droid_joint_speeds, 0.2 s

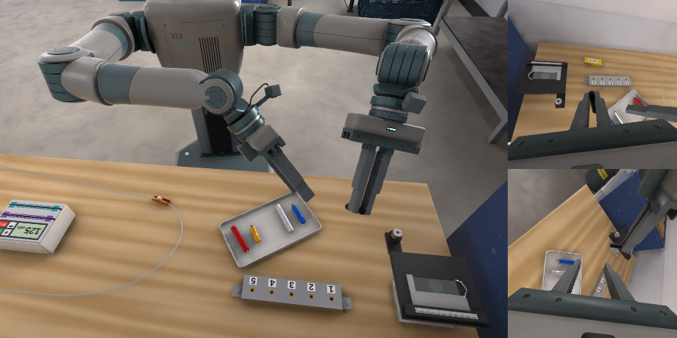R joints 103 1 -92 78 -95 50 -32, 700 258 134, 39 57 -72, 77 22 59, 57. L joints 101 56 -82 89 89 -68 33, 768 360 164, 58 -26 -77, -10 -96 25, 13. Torso joints 497. Camera 1063 158 635, -65 1 -76, 5 100 -3

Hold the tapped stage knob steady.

[-0.14, -0.13, 0.03, -0.13, -0.40, -0.33, 0.75, 0.60, -0.16, 0.27, 0.11, 0.15, -0.16, 0.48, -0.32, 1.00, 0.000]
